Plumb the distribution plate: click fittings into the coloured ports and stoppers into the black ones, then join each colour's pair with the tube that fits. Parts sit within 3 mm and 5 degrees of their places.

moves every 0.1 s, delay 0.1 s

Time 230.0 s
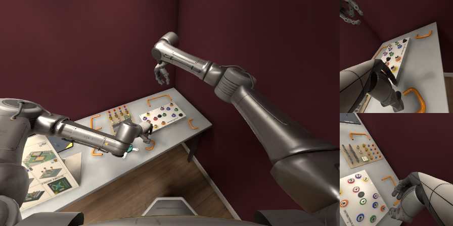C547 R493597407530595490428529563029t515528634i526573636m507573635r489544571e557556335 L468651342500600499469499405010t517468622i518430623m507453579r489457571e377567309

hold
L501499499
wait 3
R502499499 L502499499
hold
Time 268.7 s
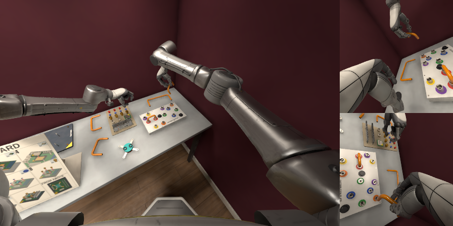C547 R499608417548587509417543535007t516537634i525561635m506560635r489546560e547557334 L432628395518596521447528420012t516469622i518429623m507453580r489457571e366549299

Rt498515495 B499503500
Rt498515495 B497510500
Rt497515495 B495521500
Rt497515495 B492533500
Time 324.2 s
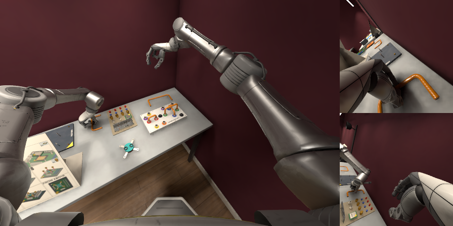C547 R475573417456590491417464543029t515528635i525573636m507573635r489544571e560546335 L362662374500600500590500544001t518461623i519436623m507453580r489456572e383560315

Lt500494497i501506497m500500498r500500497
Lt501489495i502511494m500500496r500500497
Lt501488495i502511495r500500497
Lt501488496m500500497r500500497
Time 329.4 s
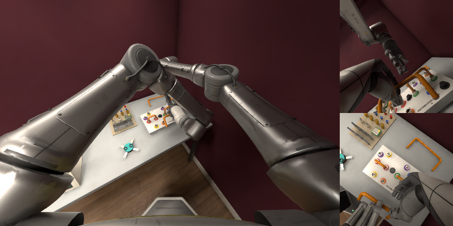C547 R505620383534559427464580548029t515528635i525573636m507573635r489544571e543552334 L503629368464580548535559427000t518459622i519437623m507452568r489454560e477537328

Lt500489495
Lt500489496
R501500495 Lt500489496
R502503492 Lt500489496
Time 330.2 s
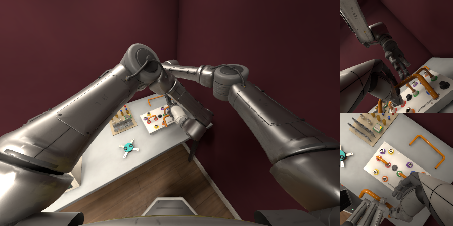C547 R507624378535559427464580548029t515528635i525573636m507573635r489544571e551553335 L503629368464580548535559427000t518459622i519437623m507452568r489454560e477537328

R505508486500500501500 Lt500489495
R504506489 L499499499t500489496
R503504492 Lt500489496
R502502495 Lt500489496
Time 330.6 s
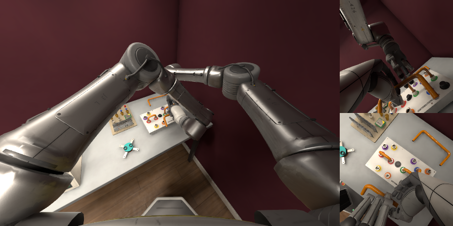C547 R509627373534560428463579548029t515528635i525573636m507573635r489544571e559552335 L503628368464580548535559427000t518459622i519437623m507452568r489454560e477536328

R500501497 Lt500489496
Lt500489496
R499499498 Lt500489495
Rt501503500i500497500m500499500 Lt500489495
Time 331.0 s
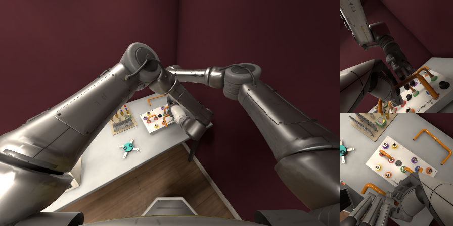C547 R510628372534560427463579548029t515528635i525573636m507573635r489544571e561552335 L503629368464580548535559427000t518459622i519437623m507452568r489454560e477536328

Rt501506500i500494500m500495500 Lt500489496
Rt501506500i500494500 Lt499489496
Rt501505500i500494500m500495500 Lt499489496
Rt501505500i500494500m500495500 Lt499489495
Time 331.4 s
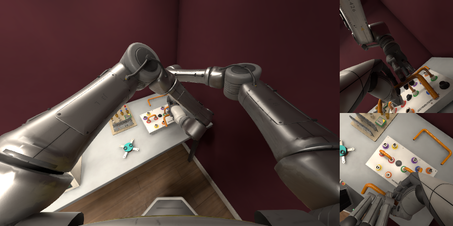C547 R510628372534560427463579548018t516534635i526567636m507569635r489544571e561552335 L503629368464580548535559427000t518459622i519437623m507452568r489454560e477536328

Rt501505500i500494500m500495500 Lt499489495
Rt501505500i500493500m500495500 Lt499489496
Rt500500499i500498499m500495500 Lt499489496
Rm500495500 Lt499489496
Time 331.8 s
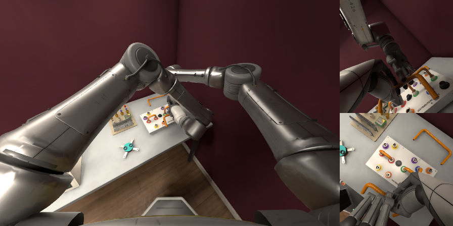C547 R510628373534560427463579548009t516537635i526563637m507563636r489544571e561552335 L503628368464580548535559427000t518459622i519437623m507452568r489454560e477536328

Rt501507498i499494498m500499499 Lt499489496
Rt502515496i499491498m499498498r500500497 Lt499489496
Rt502520494i498488497m499495497 Lt499489496
Rt502519494i497488496m499492496r500500497 Lt499489496
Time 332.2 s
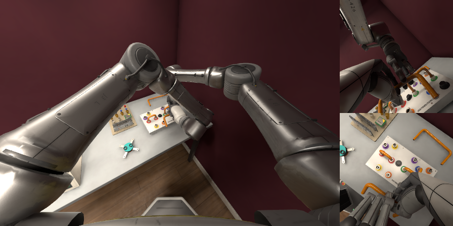C547 R510628372534560427463579548007t517539634i527562637m507562635r489544569e561552335 L503628368464580548535559427000t518459622i519437623m507452568r489454560e477536328

Rt502518494r500500497 Lt499489496
Rt502518494r500500497 Lt499489496
Rt502518494r500500497 Lt499489495
Rt502518494r500501497 Lt499489495
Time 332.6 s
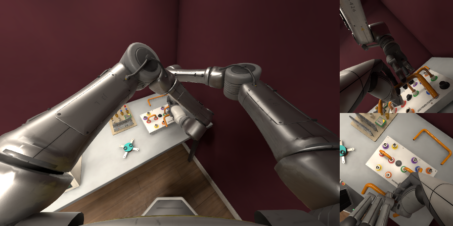C547 R510628372534560427463579548007t517539634i526562637m506562635r489544566e561552335 L503628368464580548535559427000t518459622i519437623m507452568r489454560e477536328

Rt501518494r500501497 Lt499489496
Rt501518494m500493497r500501497 Lt499489496
Rt501518494 Lt499489496
R499499499t501518494r500501498 Lt499489496
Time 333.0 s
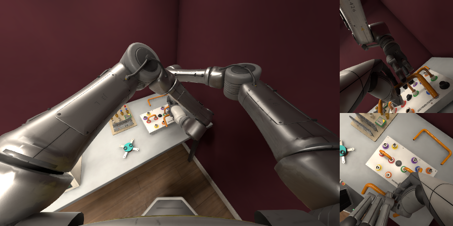C547 R510628372534560427463579548007t517539634i526562637m507562635r489545562e561552335 L503628368464580548535559427000t518459622i519437623m507452568r489454560e477536328

Rt501518494 Lt499489496
Rt501518494r500501499 Lt499489496
Rt501518494 Lt499489496
Rt501518494 Lt499489496
Rt501518494 Lt499494498i501506498
Rt501518494 Lt500500499i500501500
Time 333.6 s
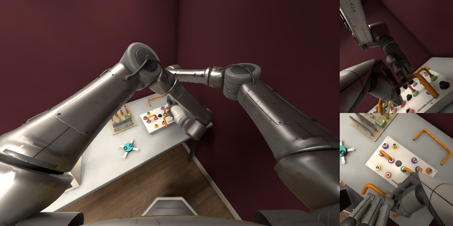C547 R510628373534560427463579548007t517539634i526562637m507562635r489546560e560552335 L503628368464580548535559427000t518459622i519437623m507452568r489454560e477536328

Rt501518494 Lt500501500i500499500
Rt501518494
Rt501518494 Lt500501500i500499499
Rt501518494
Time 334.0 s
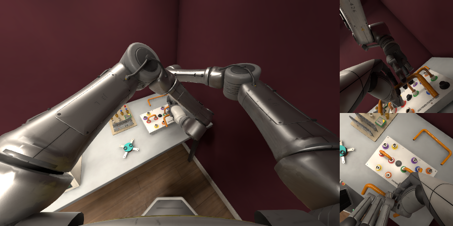C547 R510628373534560427463579548007t517539634i526562637m507562635r489546560e560552335 L503628368464580548535559427001t518461622i519436623m507452568r489454560e477536328

Rt501518494 Lt499505500i499495500m500500501r500500501
R500499499t501518494 Lt499509500i499493501m500501506r500502505
Rt501518494 Lt499507500i499495501m500502508r500503507
Rt501518494 Lm500501508r500502507
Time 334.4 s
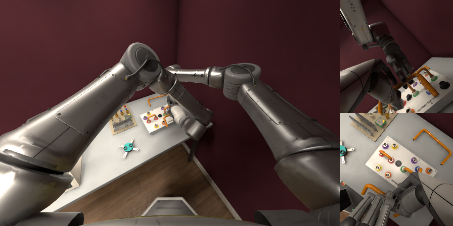C547 R510628373534560427463579548007t517539634i526562636m507562635r489546560e560552335 L503629368464580548535559427011t517468622i518430623m507453572r489455563e477536328

Rt500518494 L501495496m500500506r500501506
Rt500518494 L504487492
Rt500518494 L501477488499500499500m500500502r500500502
Rt500518494 L493470485496500496500r500500501
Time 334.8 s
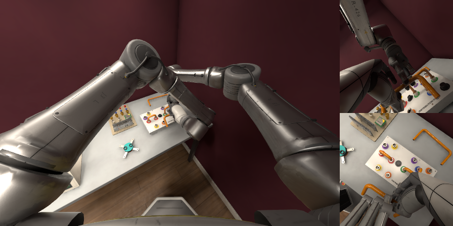C547 R510628373534560427463579548007t517539634i526562636m507562635r489546560e560552335 L504624365464581547535558427013t516470622i518429624m507453579r489457570e477532327

Rt500518494 L479471490494500494500
Rt500518494 L462482499492499492500
R498493499t500518494 L451491506491499491500m500499501e436481511
R498483499t500518494 L448493508491499491500e432484507
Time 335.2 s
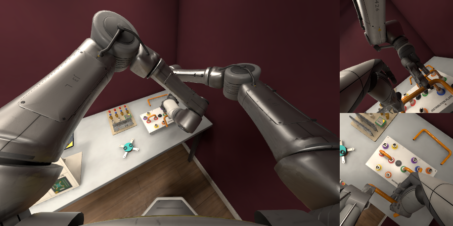C547 R510627373534560427463579548007t517539634i526562636m507562635r489546560e560552335 L493616363472588539540548422013t516470622i518429624m507454579r489457571e464522330

R496475499501498501500t500518494 L448493508492499491500e432483501
R494474499502493505500t500518494 L449493506492499492500e434483495
R490478500503489508500t500518494 L450492506491499492500e434484489
R485487501503487509500t500518494 L450492507491499491500
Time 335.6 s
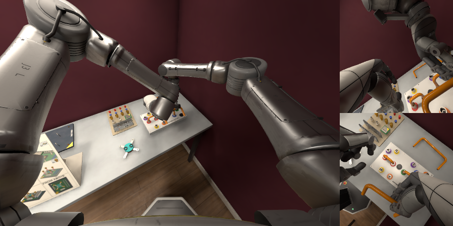C547 R508619373536563431456576547007t517539635i526562636m507562635r489546560e562547335 L472614367484595528546532417013t516470622i518429624m507453580r489457571e436514330

R481494502503486510500t500518494 L449493508492499491500
R479497503503485510500t500518494 L449494508492499492500
R480499502504485510500t500518494 L452494507492499492500
R481499501504486510500t500518494 L456494506492499492500
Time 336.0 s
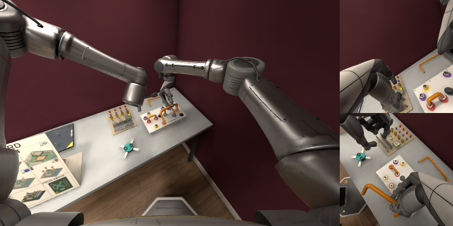C547 R500616375540572443436567539007t517539635i526562636m507562635r489546560e560547335 L451612370496599515550515415013t516470622i518429624m507453580r489457571e407509322

R482498502503486511500t500518494 L464494504494499494500
R482498503503486511500t500518494 L474495503496500496500
R482498502504486510500t500518494 L486497502498500497500
R482498502504486510500t499518494 L495498501
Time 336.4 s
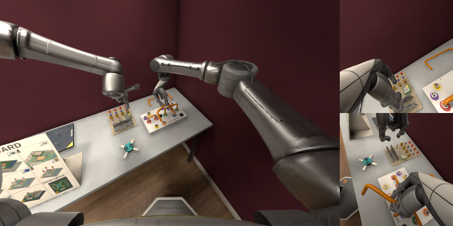C547 R492616378539581456420554526007t517539635i526562636m507562635r489546560e557550335 L437610372504600507551504414013t516470622i518429624m507453580r489457571e390508312

R482498502504485511500t499518494
R482499502504485511500t499518494
R482499502503486510500t499518494e482504498
R482498502503486510500t499518494 Le504499503
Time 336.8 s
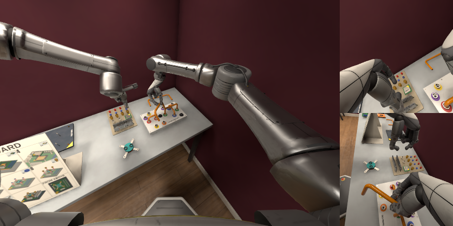C547 R483617380535589469408539509007t517539635i526561636m507562635r489546560e552552335 L436610372505600506552503414013t516470622i518429624m507453580r489457571e387508310

R482497502504486510500t499518494
R482498502504486510500t499518494
R483499502504485511500t499518494
R483499502504485511500t499518494
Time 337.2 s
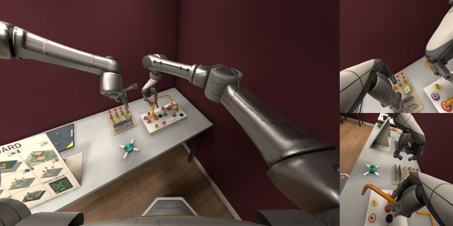C547 R474617382527594480404525491007t517539635i526561636m507562635r489546560e546554334 L436610372505600507552503414013t516470622i518429624m507453580r489457571e388508311

R485502502504486510500t499518494
R488508501504486510500t499518494
R493514499504486510500t499518494
R497518498503486510500t499518494
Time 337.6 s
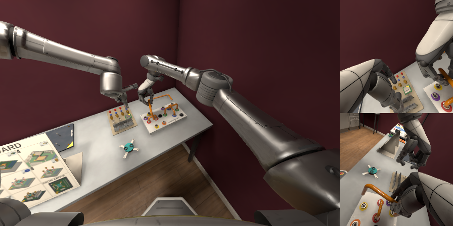C547 R467619384515598491405511471007t517539635i526561636m507562635r489546560e539557333 L436610372505600507552503414013t516470622i518429624m507453580r489457571e389508311

R500518498503486510500t499518494
R501517497504487509500t499518494
R502515498503490507500t499518494
R502514498502494504500t499518494
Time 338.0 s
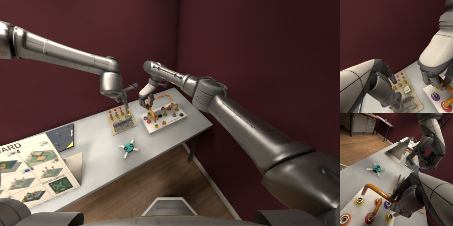C547 R466628385502600497412500453007t517539635i526561636m507562635r489546560e536564331 L436610372505600506552503414013t516470622i518429624m507453580r489457571e388507311

R502511497501497502500t499518494
Rt499518494
Rt499518494
Rt498518494
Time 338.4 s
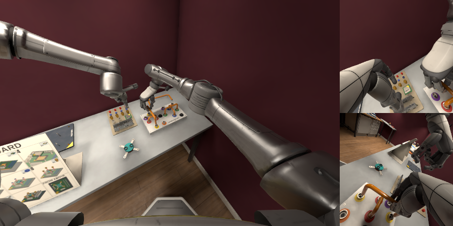C547 R466632385499600498414498449007t517539635i526561636m507562635r489546560e533566330 L436610372505600506552503414013t516470622i518429624m507453580r489457571e389508311

Rt498518494
Rt498518494
R502498496t498518494
R503498495t498518494 L502499498
R504498495t498518494
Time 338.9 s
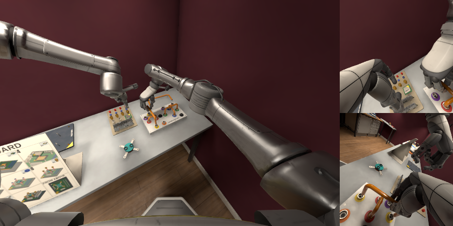C547 R466632385500600498414499449007t517539635i526561636m507562635r489546560e534566330 L437610372505600506552503414013t516470622i518429624m507453580r489457571e389508311

Rt498518494
Rt498518494
Rt498518494 L501499499
Rt498518494
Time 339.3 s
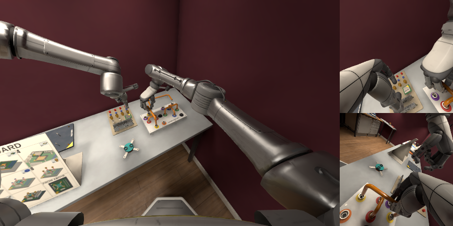C547 R466632384499600498414499449007t517539635i526561636m507562635r489546560e535567330 L437610372505600507552503414013t516470622i518429624m507453580r489457571e389508311

R502499497t498518494
R503501498500501499500t498518494
R503504498t498518494
R502505497t498518494
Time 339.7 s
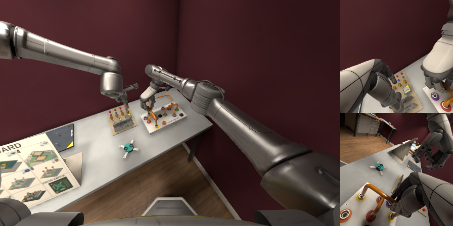C547 R466633385500600498414499450007t517539635i526561636m507562635r489546560e534567330 L437610372505600506552503414013t516470622i518429624m507453580r489457571e389508311

R502505496t498518494
R502504496t498518494
R502503497t498518494
R502503497t498518494
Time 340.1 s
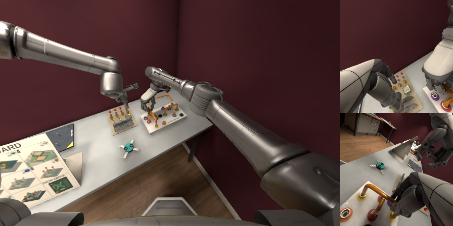C547 R467635384500600498414499450007t517539635i526561636m507562635r489546560e534568330 L437610372505600506552503414013t516470622i518429624m507453580r489457571e389508311

R502502497t498518494
R502501497t497518494
R502500497t497518494
Rt497518494
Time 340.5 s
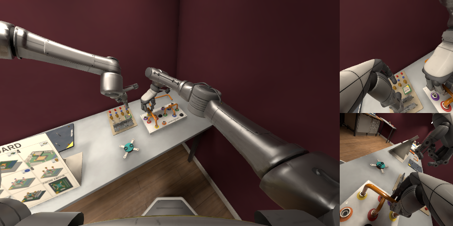C547 R466636385500600498414499450007t517539635i526561636m507562635r489546560e531568329 L437610372505600507552503414013t516470622i518429624m507453580r489457571e389508311

Rt497518494
Rt497518494
Rt497518494
R502501496t497518494
R502503496501500499500t497518494
R502505496t497518494
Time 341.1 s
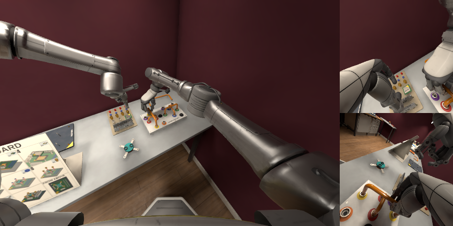C547 R466637385501600498414500450007t517539635i526561636m507562635r489546560e531569329 L437610372505600506552503414013t516470622i518429624m507453580r489457571e389508311

R502505496t497518494
R502503496501500500500t497518494
Rt497518493m500494497
Rt497518493
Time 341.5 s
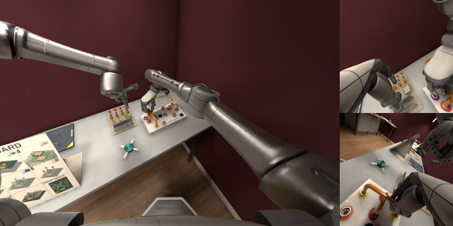C547 R466639384501600499414501450006t517538635i526561636m507561635r489546560e531569329 L437610372505600507552503414013t516470622i518429624m507453580r489457571e389508311

Rt497518493
Rt497517494
Rt498508498i499495498m500497499
R503498496t500500501i500501500m500500501
Rt500499500m500501500
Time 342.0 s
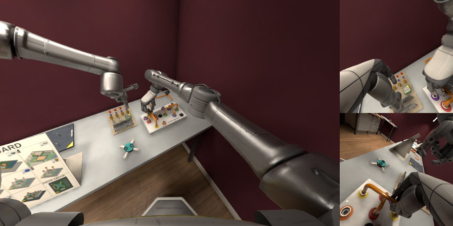C547 R466639384501600499414501450007t516538634i526561636m507562635r489546560e532570329 L437610372505600506552503414013t516470622i518429624m507453580r489457571e389508311

Ri500501500
R502498497t500500499i500501500m500501499
Rt500499500i500501500m500502500
Rt499495500i500505500m500506500r500500501
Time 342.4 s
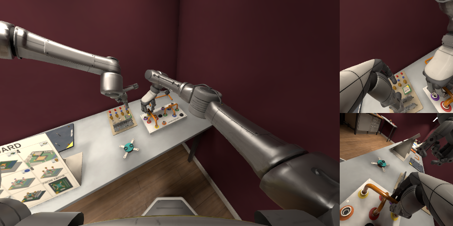C547 R467639384502600499414501450010t516537634i526563636m507563635r489546560e533570329 L437610372505600506552503414013t516470622i518429624m507453580r489457571e389507311

Rt499492499i500509499m500509500r500498505
R502497497t499494499m500506500r500497507
R502496497t500497500r500498507
R502492497i500501500r500500506
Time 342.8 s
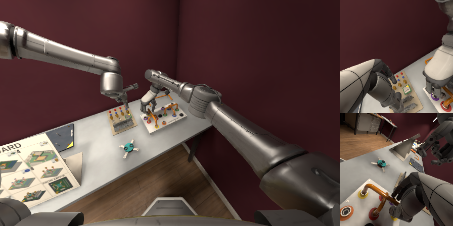C547 R467639384502600499414501450025t515530634i526571636m507571635r489544565e533570329 L437610372505600507552503414013t516470622i518429624m507453580r489457571e389508311

R502487497r500500504
R502484497m499500501e502490503
R502484497
R502488497
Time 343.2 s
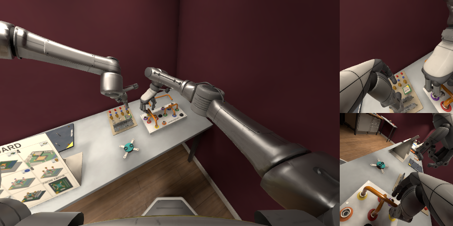C547 R466634384502600499414501449027t515529634i526572635m507572635r489543571e535568330 L437610372505600506552503414013t516470622i518429624m507453580r489457571e389508311

hold
R502498497
hold
hold
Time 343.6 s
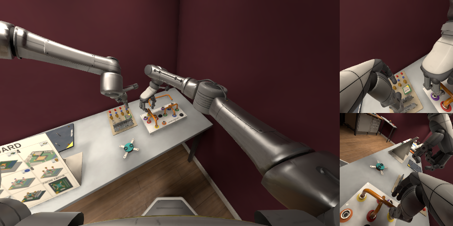C547 R467632384502600499414501449026t515529634i526572635m506572636r489543571e537566331 L437610372505600506552503414013t516470622i518429624m507453580r489457571e389508311

R501496494500498500500t500499500i500502500m500502500
R500493489501495499500
R498489483502491498500
R498486479502489498500t500499500
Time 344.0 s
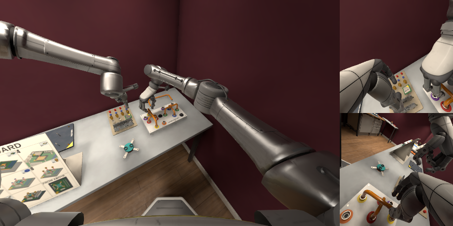C547 R466631382502600500415502447029t515528634i526573635m507573636r489543571e538566331 L437610372505600506552503414013t516470622i518429624m507453580r489457571e389507311

R498487479502489498500
R499490483501492498500
R500494489500495499500
hold
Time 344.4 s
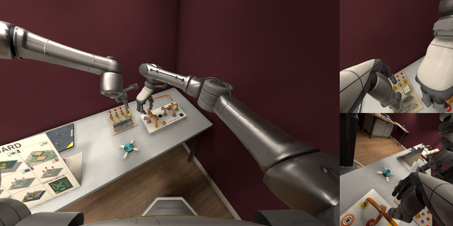C547 R465626375505600504424506435030t515528634i526574636m507574636r489543571e541564332 L437610372505600507552503414013t516470622i518429624m507453580r489457571e389508311

hold
hold
hold
hold
R500499499
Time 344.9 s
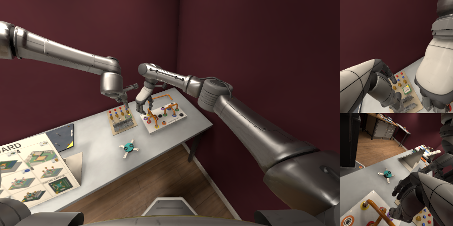C547 R465625374505600503426506433030t515528634i526574636m507574636r489543571e541564332 L437610372505600506552503414013t516470622i518429624m507453580r489457571e389508311

R500499500
hold
hold
hold
B502501494
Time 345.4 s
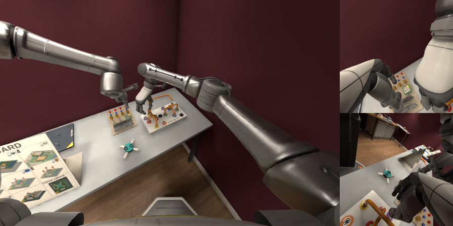C547 R465625374505600503426506433030t515528634i526574636m507574636r489543571e540564332 L437610372505600506552503414013t516470622i518429624m507453580r489457571e389508311

B507505480
B514510463
L501501501499500500500 B519513449
L501501502 B522514441
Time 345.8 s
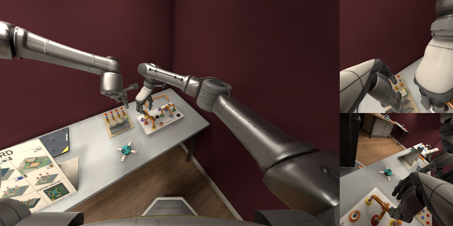C547 R465625375505600504426506433030t515528634i526574636m507574636r489543571e540564334 L437610373505600507552503414013t516470622i518429624m507453580r489457571e389508312

B522514441
B519513448
B514510462
B507505480
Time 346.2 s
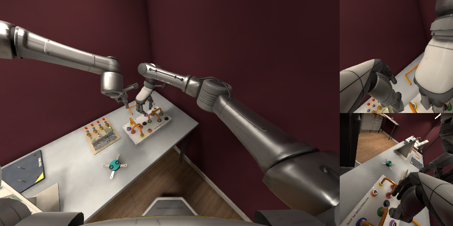C547 R465626374505600503426506433030t515528634i526574636m507574636r489543571e542564331 L437611372505600505552502414013t516470622i518429624m507453580r489457571e389507311

hold
hold
hold
hold
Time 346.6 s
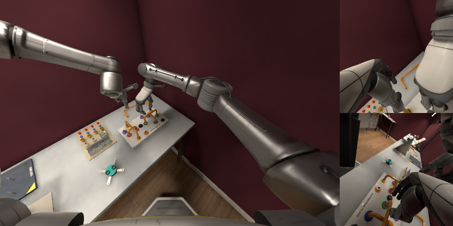C547 R465625374505600503426506433030t515528634i526574636m507574636r489543571e541564332 L437610372505600506552502414013t516470622i518429624m507453580r489457571e389507311

hold
hold
hold
hold
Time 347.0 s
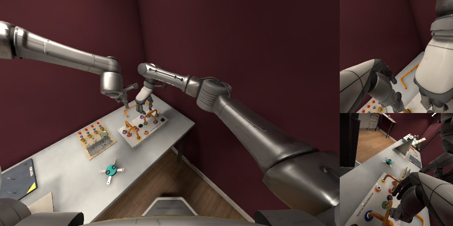C547 R465626374505600503426506433030t515528634i526574636m507574636r489543571e540564332 L437611372505600506552502414013t516470622i518429624m507453580r489457571e389508311

hold
R502488498
R501477498500501500500
R501470499500506497500
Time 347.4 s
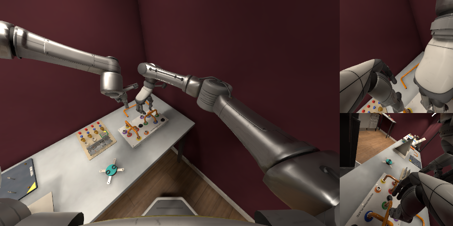C547 R465624374505600503426506433030t515528634i526574636m507574636r489543571e541563332 L437610372505600506552502414013t516470622i518429624m507453580r489457571e389508311

R500469499500511494500
R500470499500514493500
R500473498500515493500
R500473499500515493500e497477502
